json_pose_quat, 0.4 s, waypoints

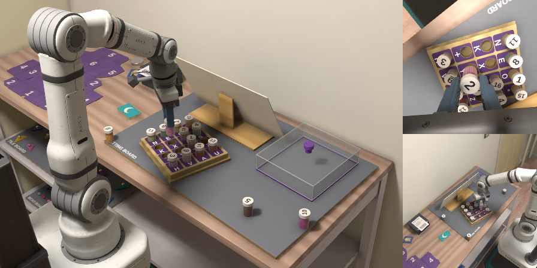R 419 69 161, 0 0 -100, 49 87 0, 28. Base. Camera -397 -885 996, 57 58 -58, 68 -73 -5
{"arm": {"position": [0.419, 0.069, 0.161], "rotation": [0.000, 0.253, 0.968, -0.001], "gripper": 0.028}, "base": [0.000, 0.000, 0.000]}

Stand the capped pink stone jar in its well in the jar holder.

{"arm": {"position": [0.395, 0.073, 0.102], "rotation": [-0.001, 0.253, 0.968, -0.001], "gripper": 0.024}}
